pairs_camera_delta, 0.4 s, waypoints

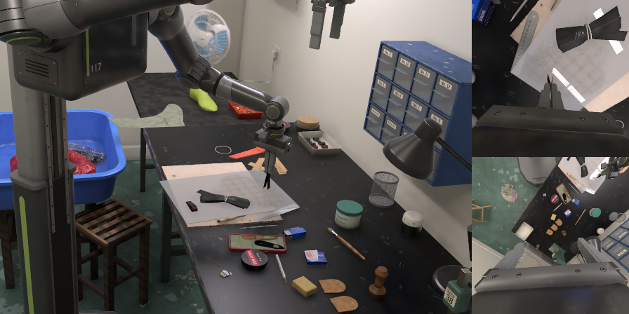R 186 -248 1171, -9 90 43, 47 -35 81, 110. L 108 37 1830, -9 90 44, -85 -29 44, 2. Camera 928, 9 -90 -43

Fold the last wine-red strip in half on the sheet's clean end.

R: position x=+1 y=+1 z=+1 | L: position x=+0 y=-1 z=-1 rotation rx=-0.1 ry=-0.1 rz=+0.1 grip=+2
